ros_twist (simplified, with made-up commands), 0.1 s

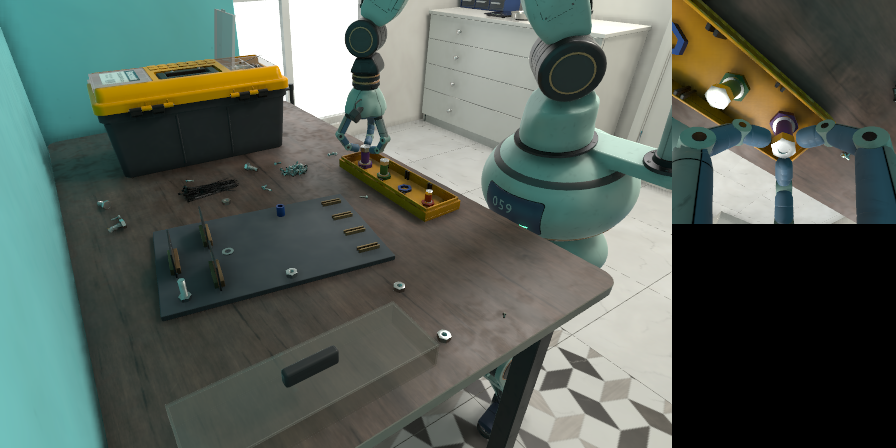R 245 -270 49, -3 -1 -100, 16 -99 1, 29, tips 0 -23 132, 19 11 132, -19 11 132. Base. Camera 835 505 453, -46 -71 -53, -83 55 -1

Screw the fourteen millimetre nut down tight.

twist: {linear: {x: 0.000, y: 0.000, z: 0.000}, angular: {x: 0.02, y: 0.01, z: 2.05}}
gripper: {position: 0.028}
thumb: {thumb_x: 0.000, thumb_y: 0.000, thumb_z: 0.000}
index: {index_x: 0.000, index_y: 0.000, index_z: 0.000}
middle: {middle_x: 0.000, middle_y: 0.000, middle_z: 0.000}
cmd_vel: {linear: {x: 0.000, y: 0.000}, angular: {z: 0.00}}
